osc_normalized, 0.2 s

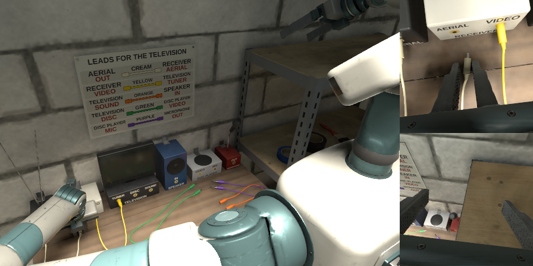R 551 -329 622, 79 14 -59, 7 -99 -14, 128. L 627 451 17, 41 -1 -91, -1 -100 0, 21. Base. Camera -127 425 817, 74 -43 -52, -48 -87 3

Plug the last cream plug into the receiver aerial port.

[0.000, 0.000, 0.000, 0.000, 0.000, 0.000, -1.00, 0.000, 0.000, 0.000, 0.000, 0.000, 0.000, 0.76, 0.000, 0.000, 0.000]
